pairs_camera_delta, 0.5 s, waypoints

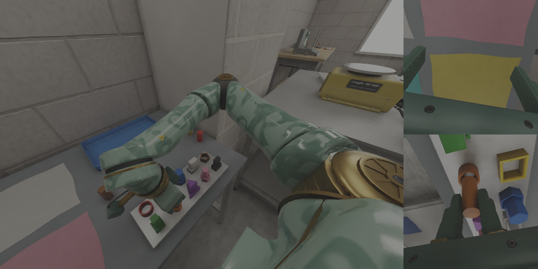R -77 179 383, 19 61 77, -75 -42 52, 20. L -442 253 132, 1 78 62, 61 49 -62, 110. Base. Camera 460, 0 -77 -63

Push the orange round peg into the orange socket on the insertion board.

R: position x=+0 y=+10 z=+8 rotation rx=+0.0 ry=-0.5 rz=-0.3 grip=-19 | L: position x=+1 y=+0 z=+0 | base forward=+0 left=+0 turn_left=+0.0
